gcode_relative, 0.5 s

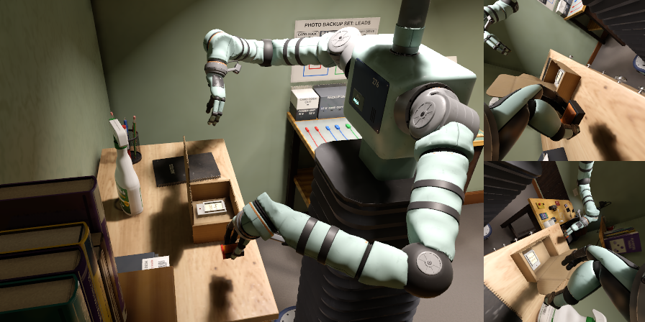R 451 -163 251, 34 0 -94, -8 100 -3, 58, tips 13 4 105, 18 74 106, 3 74 105. L 446 209 94, 34 1 -94, 0 100 1, 29, tips 13 -17 104, 18 -59 105, 4 -59 106. Base. Camera 549 881 773, -15 -83 -54, -98 17 1

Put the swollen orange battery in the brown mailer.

T1 G91 G1 X0.1 Y-0.4 Z-0.1 A0.0 B0.0 C0.0 S58.0
T2 G91 G1 X11.8 Y-109.8 Z13.6 A0.2 B1.2 C0.7 S13.9
T2 M100 (thumb) -0.1 0.0 -0.6
T2 M100 (index) 0.1 1.0 0.0
